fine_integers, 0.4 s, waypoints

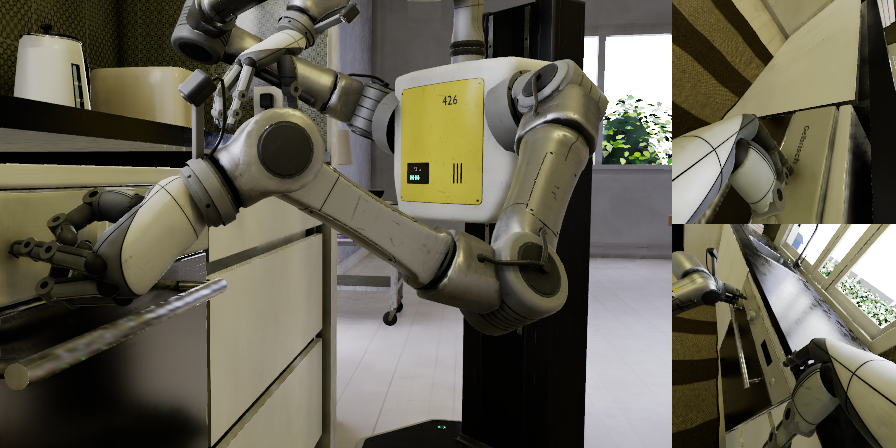R 487 18 913, 0 0 -100, 100 0 0, 104, tips 9 -10 133, 25 112 135, 7 113 135, -11 113 131. L 863 291 770, 70 -70 -10, -44 -55 71, 0, tips 22 -47 87, 19 -49 134, 6 -47 80, -11 -44 72. Camera 961 905 836, -56 -83 -7, -83 56 0
48668,1764,91265,-22193,-22228,43,10370,876,-994,13308,2491,11222,13493,654,11266,13535,-1140,11305,13135,86337,29069,77028,18171,59,11544,0,2245,-4737,8668,1896,-4935,13361,631,-4713,8022,-1094,-4358,7151

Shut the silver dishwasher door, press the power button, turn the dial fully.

48661,1769,91269,-22200,-22225,27,10370,877,-993,13308,2491,11221,13493,655,11266,13535,-1140,11305,13136,84798,28692,76922,18188,34,11547,0,2268,-4786,8658,1837,-5140,13438,625,-4688,8072,-1091,-4369,7143
